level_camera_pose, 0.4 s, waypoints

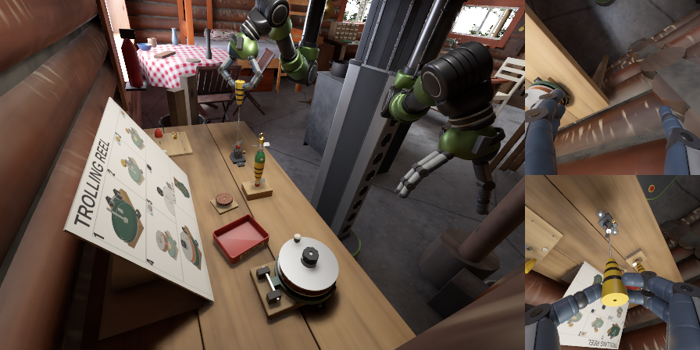R -52 220 733, -5 92 -38, 98 -3 -20, 21, tips 0 -19 129, 12 20 131, -12 19 130. L 387 284 354, -8 96 -26, 96 1 -26, 126, tips 0 75 145, 12 -74 147, -12 -74 147. Base. Camera 1318, 5 59 81, 100 -9 0
R487555433495592462598497480021t500500500i500500500m500500500 L597571338492596474596501474126t500500500i500500500m500500500 B500500500

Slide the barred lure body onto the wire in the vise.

R487574433495593463598497480006t500504498i500494497m500497499 L597571339492596474596501474126
